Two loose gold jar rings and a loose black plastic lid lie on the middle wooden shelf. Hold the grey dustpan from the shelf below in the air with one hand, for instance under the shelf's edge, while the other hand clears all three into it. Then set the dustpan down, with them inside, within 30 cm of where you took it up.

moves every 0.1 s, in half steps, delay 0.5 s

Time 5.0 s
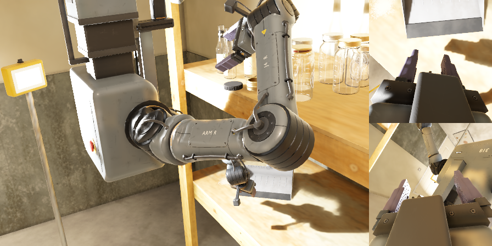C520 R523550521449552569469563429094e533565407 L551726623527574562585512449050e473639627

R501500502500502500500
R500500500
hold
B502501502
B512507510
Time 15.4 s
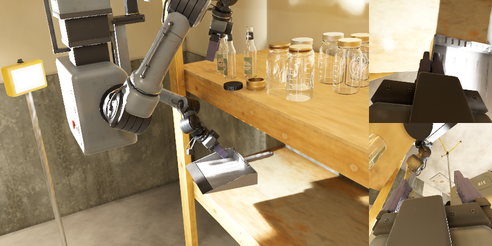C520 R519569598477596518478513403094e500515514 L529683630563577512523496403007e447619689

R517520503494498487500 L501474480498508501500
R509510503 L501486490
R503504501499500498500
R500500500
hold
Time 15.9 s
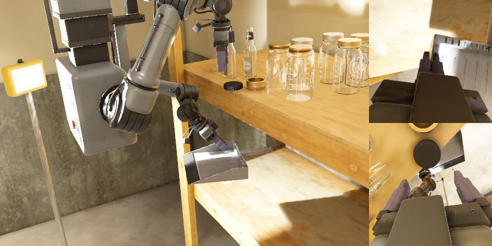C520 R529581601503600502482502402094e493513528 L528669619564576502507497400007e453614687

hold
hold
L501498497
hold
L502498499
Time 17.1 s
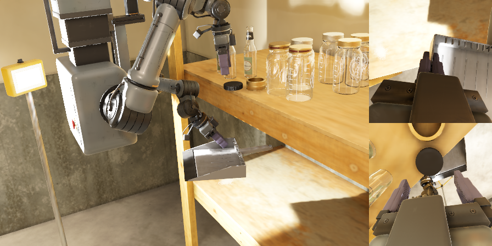C520 R531584601509600499483500401094e492513531 L528665617564577500503497400007e455613686

R509542499 L499500498
R504536499
R502528499
R500520500
R500510500
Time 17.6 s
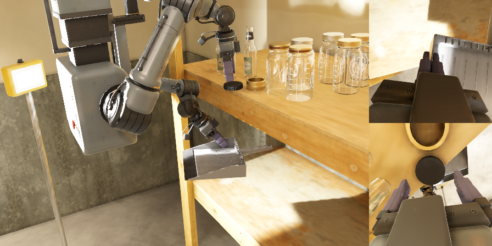C520 R535591601508600498483500401094e497515530 L528665617564577499503496400007e455612686

hold
hold
R500500500500500500469
hold
hold
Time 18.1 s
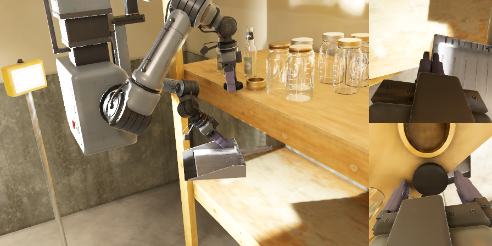C520 R536600600508600498483500401094e502518530 L528665617564577499503496400007e455613686

hold
hold
hold
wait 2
R500500500500500500493
R500500500500500500504
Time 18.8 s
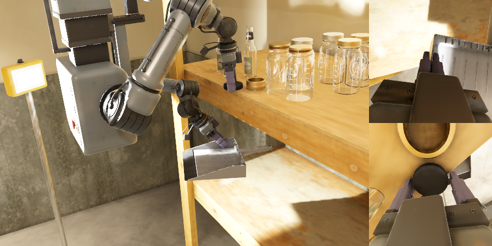C520 R536600600508600498483500401071e502518529 L528665617564577499503496400007e455613686

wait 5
R497488492
R491476479
R482466462
R472470447
R461494433
R451526429
R450556442
R455580458
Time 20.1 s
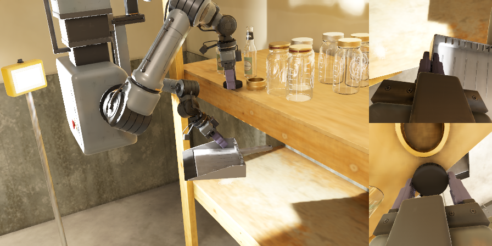C520 R535597598509600499483500401070e501517527 L528665617564577499503496400007e455613686

R461592470
R465596480e535526499
R470600486e535526513
R473600491
R473600496
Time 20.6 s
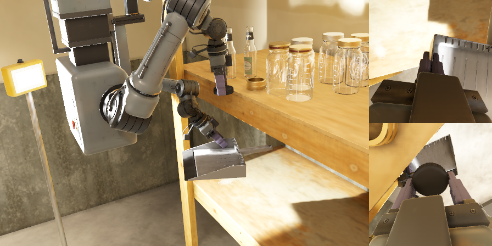C520 R524600582509600499483500401070e501516508 L528665617564577499503496400007e455613686

R475602498
R478600500e537542552
R479594502e532542556
R482584502
R485574503
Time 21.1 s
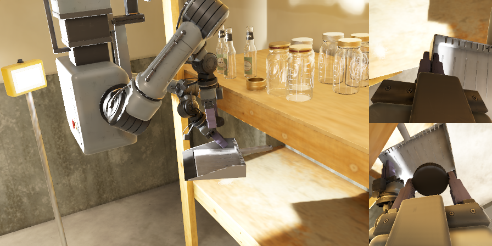C520 R515627576509600498483500401070e511524509 L528665617564577499503496400007e455612686

R489560502
R492548503
R494536502
R495524503500502500524
R498512501
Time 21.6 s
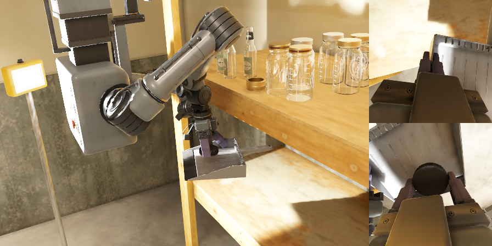C520 R508654576508600498483500401070e522536523 L528665617564577499503496400007e455612686

hold
hold
R500500500
hold
hold
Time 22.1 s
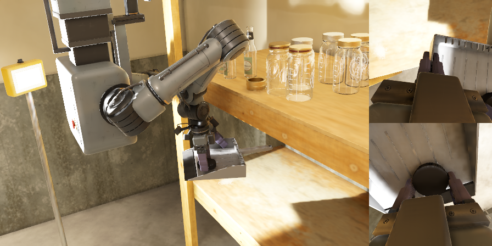C520 R506666577508600498483500402070e526545531 L528665617564577499503496400007e455612686

hold
R502478499
R503454498e482462476
R508430497
R511412498
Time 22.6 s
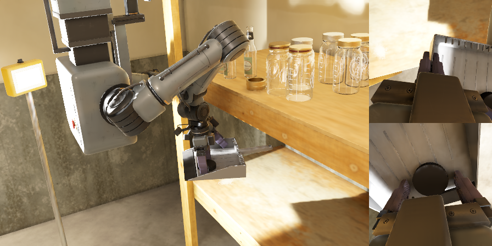C520 R506667577508600498482500402094e526545531 L528665617564577499503496400007e455612686

R514402496
R516400495499502498500
R517400493e455450443
R522400493501502497500e454454444
R528400491501504497500
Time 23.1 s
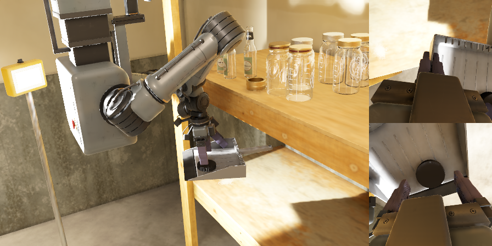C520 R507655576508600498482500402094e523538526 L528665617564577499503496400007e455613686

R532402491499506498500
R538404492498506497500e471480467
R544408490497506495500e480488477
R554414491498508494500e477484491
R564420496498512494500e468476506
